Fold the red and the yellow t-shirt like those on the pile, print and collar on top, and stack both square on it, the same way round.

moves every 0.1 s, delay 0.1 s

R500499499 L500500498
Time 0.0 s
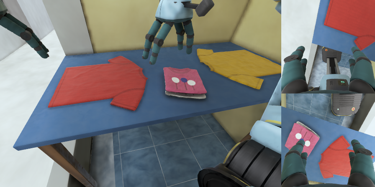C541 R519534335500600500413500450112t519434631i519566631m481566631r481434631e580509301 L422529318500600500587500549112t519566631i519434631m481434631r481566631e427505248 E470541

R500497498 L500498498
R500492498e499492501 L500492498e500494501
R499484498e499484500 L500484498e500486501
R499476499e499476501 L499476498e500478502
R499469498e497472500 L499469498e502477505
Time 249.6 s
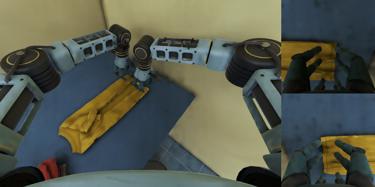C556 R502622344500600500433500426032t518476631i519524631m481524631r481476631e566549304 L478622363500600500566500575032t518524631i519476631m481476631r481524631e430555304 E500556

hold
L501501499
hold
hold
hold
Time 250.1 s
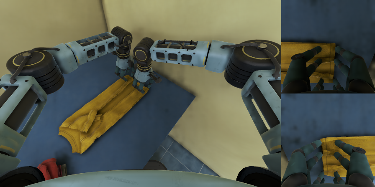C556 R502623344500600500433500426032t518476631i519524631m481524631r481476631e565550304 L479623364500600500567500574032t518524631i519476631m481476631r481524631e432557304 E500556

hold
hold
R501500499 L500499499
hold
L501499499
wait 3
R499501498 L499501498
R498502497 L498503497
R497504497 L497505496
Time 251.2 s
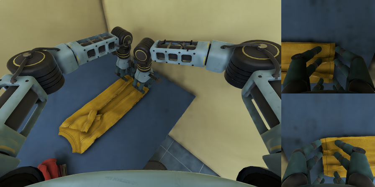C556 R502624344500600500433500426032t518476631i519524631m481524631r481476631e566550304 L479624364500600500567500574032t518524631i519476631m481476631r481524631e433557304 E500556

R497505497 L496506496
R497506497 L496506496
R497505497 L497505497
hold
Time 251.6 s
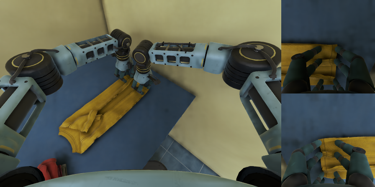C556 R501626343500600500433500426032t518476631i519524631m481524631r481476631e565551304 L478626363500600500567500574032t518524631i519476631m481476631r481524631e431557304 E500556

R499501498
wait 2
R500501499 L500501498
R500504499 L500504498
R501506499 L500506498
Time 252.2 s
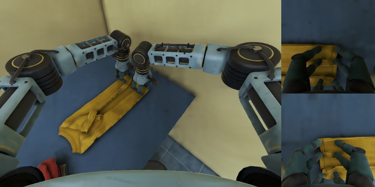C556 R501626343500600500433500426032t518476631i519524631m481524631r481476631e564552304 L478626363500600500567500574032t518524631i519476631m481476631r481524631e431558304 E500556

R501508499 L500508499
R501507498 L500507499
R500506499 L500506499
R500505499 L500504499
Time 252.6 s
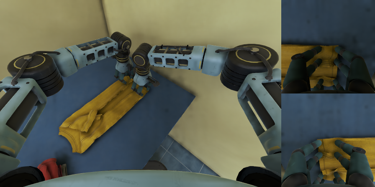C556 R501628343500600500433500426032t518476631i519524631m481524631r481476631e564553305 L478628363500600500567500574032t518524631i519476631m481476631r481524631e431559304 E500556

R500504500i500500501 L500503500
R500503499 Li500499500r500500501
R500502499
Ri500501501m500502501
L500503499
Rt501500501 Lm500500501
hold
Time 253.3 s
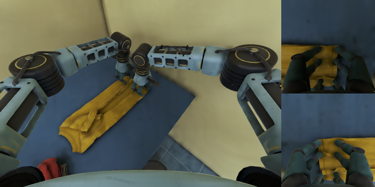C556 R501628343500600500433500426031t518476631i519524631m481523631r481476631e564553305 L478628364500600500567500574032t518524631i519476631m481476631r481524631e432559304 E500556

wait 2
Rt500506500i500495500m500496500r500505500 L500503499t500495500i500505500m500505501r500495500
Rm500495500 L499503498m500505500
R499502497t499506500i500494500m500495500 L498502497t500495500i500505500m500505500r500494500
R498502497t499506500i500494500m500495500r500505500 L498503497t500495500i500505500m500506500r500495500
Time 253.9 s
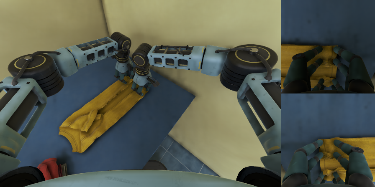C556 R501628343500600500433500426024t519481632i519521631m481521631r481479631e564553305 L478628363500600500567500574024t518520631i519479631m481478631r481521631e431559304 E500556

R498502497t500506500i500494500m500495500r500505500 L498502497t500495500i500505500r500495500
R498502496t500506499i500494499m500495500 L497502497t500495500i500505500m500505500r500495500
R498502496t500506499i500494499m500495500r500505500 L497503496t500495500i500505500m500505500r500494500
R498502496t500506500i500494500m500495500r500505500 L497503496t500495500i500505500m500505500r500494500
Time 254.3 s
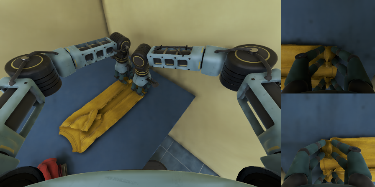C556 R500628342500600500433500426012t519487631i519515631m481516631r481483631e564553305 L477628362500600500567500574014t518514631i519484631m481483631r481516631e430559304 E500556

R498502497m500495500r500505500 L497502496t500495500i500505500m500505500r500494500
R498502497t500505500i500495500m500495500r500505500 L497502496t500495500i500505500m500505500r500494500
R497503496t500506500i500494500m500495500r500506500 L497503496t500495500i500505500m500505500r500494500
R497503496t500507499m500495500r500506499 L497503496t500495500i500506500m500505500r500498499
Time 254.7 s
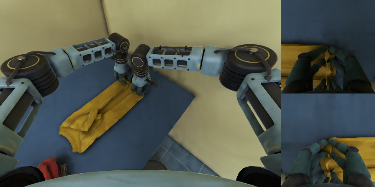C556 R499628341500600500433500426003t518492632i519511632m481512631r481486632e563553305 L476628361500600500567500574003t518508631i519489631m481487631r481513632e428559304 E500556

R497503496t500503499i500494499m500495500r500507499 L497503496t500494500i500506500m500501500
R498503497i500498499m500494500r500502499 L497503497t500493499i500507499m500499500
Rm500494499 Lt500493496i500511495m500508497r500490496
R499502498m500493499 L498502498t500482490i500527485m500525488r500473487
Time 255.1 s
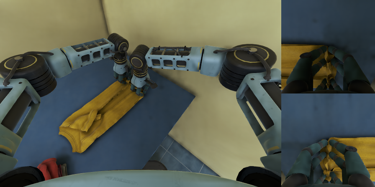C556 R498628341500600500433500426002t518492632i519510632m481509632r481486632e563553305 L476628361500600500567500574001t518507633i519490633m481488631r481513632e426558304 E500556

Rt500509496i500488495m500490495r500513495 Lt500472482i500540471m500537476r500461475
Rt500519490i500473485m500475485r500529485 Lt500469479i500543466m500539471r500460470
Rt500528482i500461472m500464472r500541472
Rt500530480i500459468m500462469r500542469 Lr500462471
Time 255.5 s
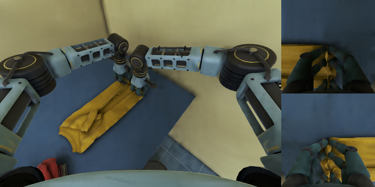C556 R498628340500600500433500426000t519493632i519510632m481506631r481488632e563553305 L475628360500600500567500574000t518507632i519491632m481491631r481508630e426558303 E500556

Rt500529480
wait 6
R500501499
R500499499 L499499499
R500496499 L499496499
R500492498 L499492498
R499488498 L499489498
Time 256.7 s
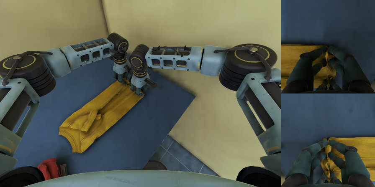C556 R498627340500600500433500426000t519493631i519509631m481506631r481488632e563553304 L475627360500600500567500574000t518507632i519491632m481491631r481508630e426558303 E500556

R499485497 L499485497m500539470
R498483496 L498483496
R498481496 L497481496
R497478495 L497479495
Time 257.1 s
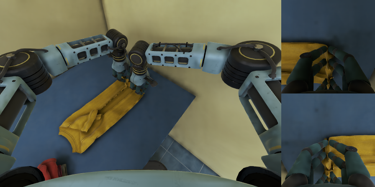C556 R498623339500600500433500426000t519493631i519509631m481506631r481488632e564551304 L475623359500600500567500574000t518507632i519491632m481491631r481508630e424556303 E500556

R496475494500500499500 L495475494
R493472492501500499500 L494472491500499499500
R491469489 L490468489501499499500
R488468486502500498500e494481499 L488467486501500498500
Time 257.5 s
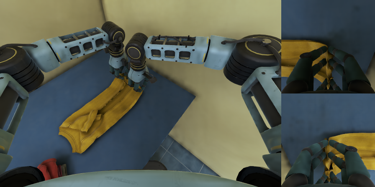C556 R496614337501600501433501426000t519493631i519509631m481506631r481488632e564547304 L473615357500600501567499575000t518507632i519491632m481491631r481508630e421553302 E500556

R486468484 L486468484502500499500
R485470482502500498500 L485470483502500498500
R485474482 L485474482
R485478483501500499500 L485478482501500499500
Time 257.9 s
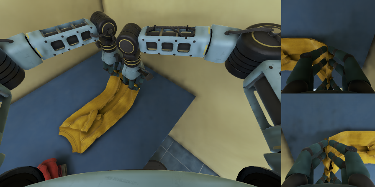C556 R491604333502600503433504426000t519493631i519509631m481506631r481488632e562541304 L469604353502600503566496575000t518507632i519491632m481491631r481508630e412548299 E500556

R486481483501500499500 L486481483
R486484484 L486484483501500499500
R487486483501500499500 L486486484
R487489484501500499500 L487488484
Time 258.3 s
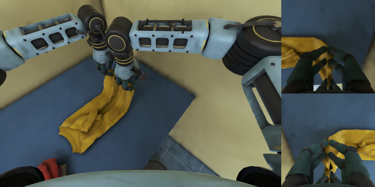C556 R486598327504600504433505426000t519493631i519509631m481506631r481488632e558538304 L464598347504600505566494575000t518507632i519491632m481491631r481508630e405546295 E500556

R488491486 L489491486500500499500
R490493488501500499500 L491493488
R494495492 L494496491
L497497495
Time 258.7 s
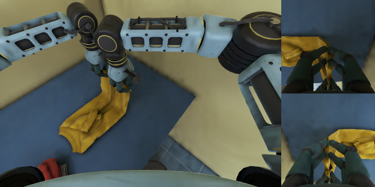C556 R483595323505600505433507426000t519493631i519509631m481506631r481488632e555536304 L460595343505600505566493575000t518507632i519491632m481491631r481508630e399545292 E500556

R500499497
hold
hold
hold
hold
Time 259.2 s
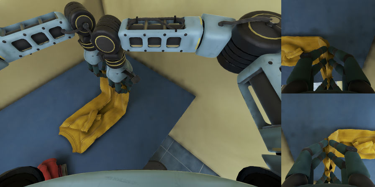C556 R482595323505600505433507426000t519493631i519509631m481506631r481488632e554536304 L459595343505600505566493575000t518507632i519491632m481491631r481508630e398545291 E500556

hold
L502500499
L502500499501500500500
hold
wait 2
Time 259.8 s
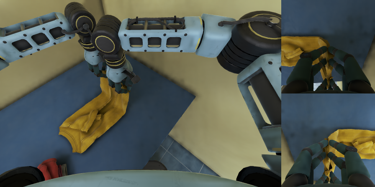C556 R482595323505600505433507426000t519493631i519509631m481506631r481488632e554536304 L459595343505600505566493575000t518507632i519491632m481491631r481508630e398545291 E500556

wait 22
B499501500
B494506500
B484515500
B472526500
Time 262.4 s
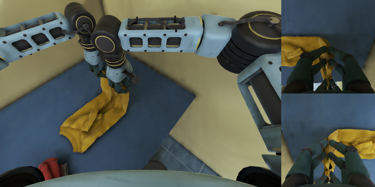C556 R482595322505600505433507426000t519493631i519509631m481506631r481488632e554536303 L459595342504600505566493575000t518507632i519491632m481491631r481508630e398544290 E500556

B463534500
B459538500
B459537501
B464533500
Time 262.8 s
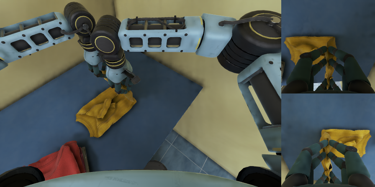C556 R482595322505600506433508426000t519493631i519509631m481506631r481488632e557536306 L459595343505600506566492575000t518507632i519491632m481491631r481508630e400545293 E500556

B472526500
B482517500
hold
hold
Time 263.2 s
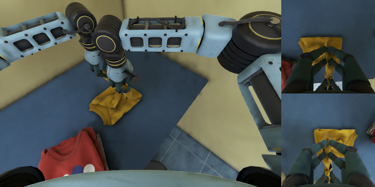C556 R483595323505600505433508426000t519493631i519509631m481506631r481488632e556536305 L460595343505600506566493574000t518507632i519491632m481491631r481508630e400545293 E500556

hold
hold
hold
hold
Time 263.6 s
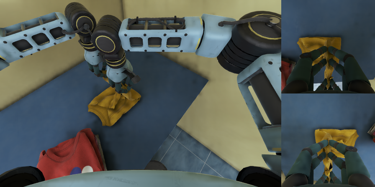C556 R482595322505600505433507426000t519493631i519509631m481506631r481488632e554536303 L459595343505600505566493575000t518507632i519491632m481491631r481508630e398545290 E500556

hold
hold
hold
hold
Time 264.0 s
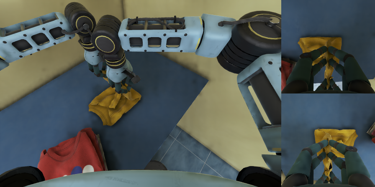C556 R482595323505600505433507426000t519493631i519509631m481506631r481488632e554536304 L459595343505600505566493575000t518507632i519491632m481491631r481508630e398545291 E500556

R498502495 L498501495
R495504492501500499500 L495504492501500499500
R492508490502500499500 L492508490502500499500
R491510489502500498500 L491510489502500498500
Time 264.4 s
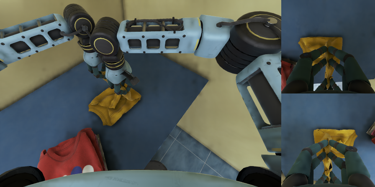C556 R481596321505600506433508426000t519493631i519509631m481506631r481488632e553536304 L458596342505600506566492575000t518507632i519491632m481491631r481508630e397545290 E500556

R490513487502500498500 L490512488502500498500
R490515487503500498500 L490514487502501498500
R489517487503500498500 L489517486502501498500
R490519487503500498500 L490518487503500497500
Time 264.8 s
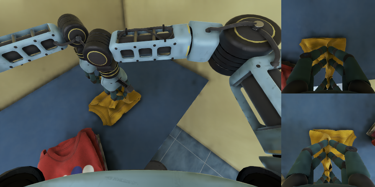C556 R477600318508599509434512426000t519493631i519509631m481506631r481488632e549537303 L455600338507599508566489574000t518507632i519491632m481491631r481508630e392547286 E500556

R490520487503500498500 L490520488503500497500
R491522488503500497500 L491521489503500497500
R492523490504500497500 L492523490503500497500
R493524491504500497500 L493524490504500497500
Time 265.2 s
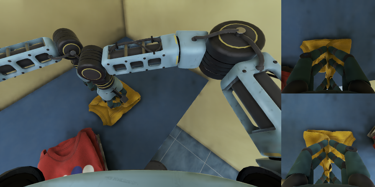C556 R474607314511599512434516427000t519493631i519509631m481506631r481488632e544540303 L452607334511599512566484573000t518507632i519491632m481491631r481508630e387550280 E500556

R494523492504500498500 L494524491504500497500
R495523493503500497500e484506496 L495523492504500497500
R496522494503500498500e484506496 L496522494503500497500
R497521495503500498500e486506496 L497521495503500497500
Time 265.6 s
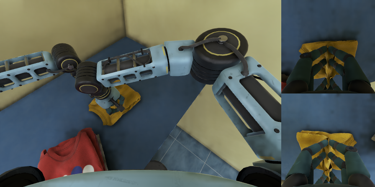C556 R472615312514598516435521427000t519493631i519509631m481506631r481488632e539543302 L449615332514598516565479573000t518507632i519491632m481491631r481508630e383553275 E500556

R498519496503500498500e489509497 L497519496e496506493
R499516497503500498500 L498516497502500498500e497501495
L500510498502500499500e498499497
R501505498 Le499502498
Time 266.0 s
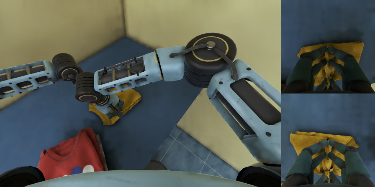C556 R471622311517597519435525428000t519493631i519509631m481506631r481489631e535545301 L448622331517597518565475572000t518507632i519491632m481491631r481508630e382555273 E500556

hold
L501500499
R501500499
hold
hold
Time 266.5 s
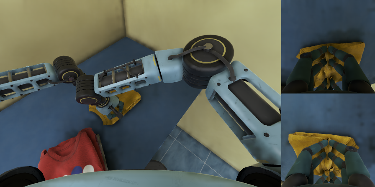C556 R471623311517597519435526428000t519493631i519509631m481506631r481489631e534546301 L448623331517597519565474572000t518507632i519491632m481491631r481508630e382555272 E500556

hold
hold
R502500499
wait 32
R499500498 L499500497
R497501496501500499500 L497501495501500499500
R496502493 L496502493502500499500
R495503492502500498500 L495503492502500498500
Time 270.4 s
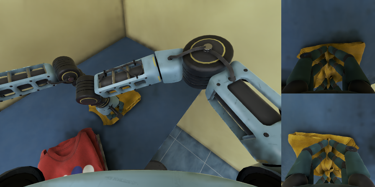C556 R471623311517597519435526428000t518493631i519509631m481506631r481489631e534546301 L448623331517597519564474572000t518507632i519491632m481491631r481508630e381555272 E500556

R495503492 L495503492
R496503492 L496502493502501499500
R498501494501500499500 L498501495501501499500
hold
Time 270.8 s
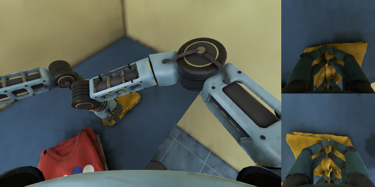C556 R469624308519596521436529429000t518493632i519509631m481506631r481489631e531547300 L446624329519596521564471571000t518507632i519491632m481491631r481508630e379556268 E500556

R500500498
hold
hold
hold
hold
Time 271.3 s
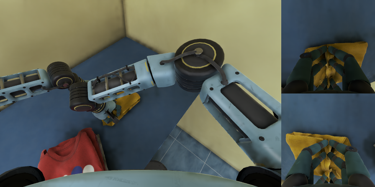C556 R468624308520596522436529429000t518493632i519509631m481506631r481489631e530547299 L446624328520596521564471571000t518507632i519491632m481491631r481508630e379556267 E500556

Rt500522485i500467477m500470477r500534477 Lt500477485i500535475m500531479r500469479
Rt500503495i500489492m500492492r500513492 Lt500496494i500512491m500510493r500490493
Rt500486499i500511499m500514499r500492499 L500499499501499500500t500514499i500490498m500490500r500511500
R501499499t500483500i500516500m500518500r500486500 Lt500517500i500484500m500485501r500516501
Rt500483501i500519502m500519501r500484501 Lt500518501i500481501m500483501r500518502
R500498499500499501500t500492501i500510501m500511501r500490501 Lt500508500i500489501m500490501r500511501
